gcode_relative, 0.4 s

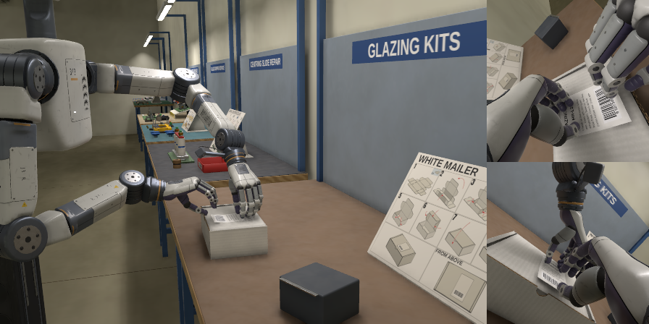R 451 25 116, 65 10 -75, 73 18 66, 16, tips 14 30 124, 21 62 125, 4 62 125, -12 62 122, -27 64 109. L 543 45 94, 1 -1 -100, -36 93 -2, 27, tips 16 -27 124, 21 -70 125, 4 -69 125, -12 -70 122, -27 -72 110. Base. Camera 523 -1240 480, 2 98 -18, 100 -3 -3

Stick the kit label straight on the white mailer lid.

T1 G91 G1 X-17.4 Y-4.1 Z11.3 A-0.1 B0.6 C0.0 S14.7
T1 M100 (thumb) 1.0 1.1 0.5
T2 G91 G1 X0.0 Y0.0 Z0.0 A0.0 B0.0 C0.0 S35.6
T2 M100 (thumb) -1.2 2.6 0.1
